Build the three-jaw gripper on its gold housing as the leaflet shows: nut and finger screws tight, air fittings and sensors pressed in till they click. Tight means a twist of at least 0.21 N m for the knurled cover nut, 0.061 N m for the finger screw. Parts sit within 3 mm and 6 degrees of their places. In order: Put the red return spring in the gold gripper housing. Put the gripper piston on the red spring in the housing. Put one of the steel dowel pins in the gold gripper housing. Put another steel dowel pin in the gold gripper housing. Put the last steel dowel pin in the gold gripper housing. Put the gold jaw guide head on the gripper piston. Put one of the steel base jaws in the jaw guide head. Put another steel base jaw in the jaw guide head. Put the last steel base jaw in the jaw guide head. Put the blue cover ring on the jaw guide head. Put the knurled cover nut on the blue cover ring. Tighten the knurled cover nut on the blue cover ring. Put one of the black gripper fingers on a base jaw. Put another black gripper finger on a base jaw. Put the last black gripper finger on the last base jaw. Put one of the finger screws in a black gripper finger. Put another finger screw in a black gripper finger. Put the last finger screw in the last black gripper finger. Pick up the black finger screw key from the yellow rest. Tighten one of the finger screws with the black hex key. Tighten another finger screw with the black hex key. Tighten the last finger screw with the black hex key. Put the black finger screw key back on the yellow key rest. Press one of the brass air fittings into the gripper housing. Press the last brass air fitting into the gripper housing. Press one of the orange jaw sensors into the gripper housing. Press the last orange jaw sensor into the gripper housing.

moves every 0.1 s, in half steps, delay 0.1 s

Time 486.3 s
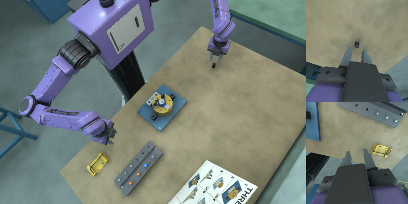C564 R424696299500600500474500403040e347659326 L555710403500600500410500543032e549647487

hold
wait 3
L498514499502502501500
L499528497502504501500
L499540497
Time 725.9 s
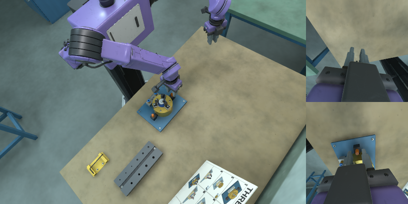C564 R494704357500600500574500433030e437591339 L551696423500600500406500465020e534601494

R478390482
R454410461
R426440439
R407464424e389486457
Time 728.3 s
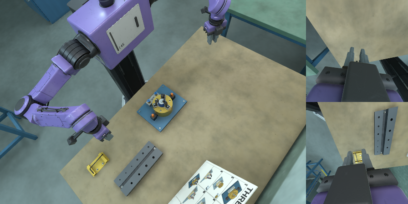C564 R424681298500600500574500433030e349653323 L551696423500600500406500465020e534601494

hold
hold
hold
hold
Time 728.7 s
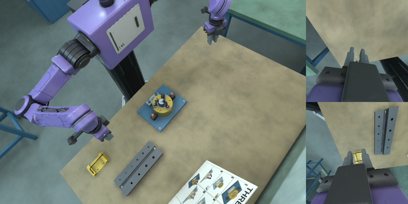C564 R424681298500600500574500433030e349653323 L551696423500600500406500465020e534601494

hold
hold
hold
hold
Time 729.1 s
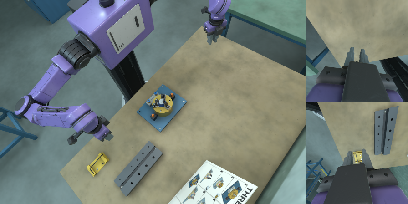C564 R424681298500600500574500433030e349653323 L551696423500600500406500465020e534601494

done
